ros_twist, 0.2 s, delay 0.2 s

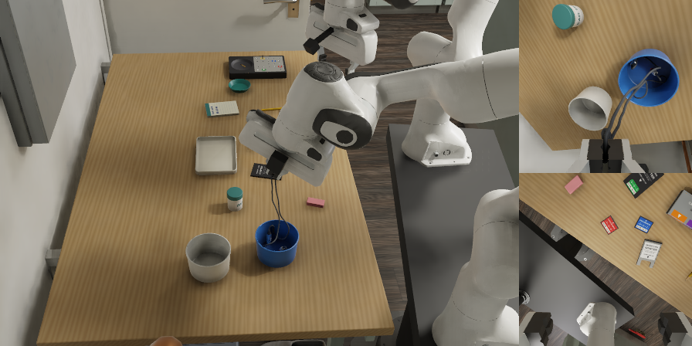R 400 -70 1210, 4 9 -99, 70 -71 -4, 80. L 526 234 1112, 30 -8 -95, -89 33 -31, 4. Camera 489 1190 1930, 6 -76 -65, -100 -8 1

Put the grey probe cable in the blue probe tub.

right_twist: {linear: {x: 0.000, y: 0.000, z: 0.000}, angular: {x: 0.00, y: 0.00, z: 0.00}}
right_gripper: {position: 0.080}
left_twist: {linear: {x: 0.016, y: 0.000, z: -0.030}, angular: {x: -0.01, y: 0.04, z: 0.00}}
left_gripper: {position: 0.000}
